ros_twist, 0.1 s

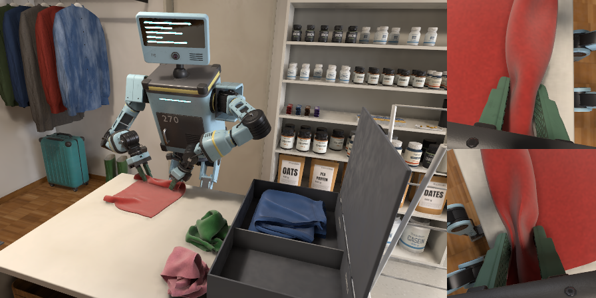R 323 -74 822, 10 48 -87, 98 -18 2, 28. L 350 85 821, -9 -49 -87, -99 16 2, 28. Base. Camera 1453 667 1467, -90 -28 -35, -31 95 4

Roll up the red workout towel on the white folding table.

right_twist: {linear: {x: 0.009, y: -0.005, z: 0.021}, angular: {x: 0.00, y: 0.00, z: 0.00}}
right_gripper: {position: 0.043}
left_twist: {linear: {x: 0.000, y: 0.000, z: 0.000}, angular: {x: 0.00, y: 0.00, z: 0.00}}
left_gripper: {position: 0.031}
cmd_vel: {linear: {x: 0.000, y: 0.000}, angular: {z: 0.00}}
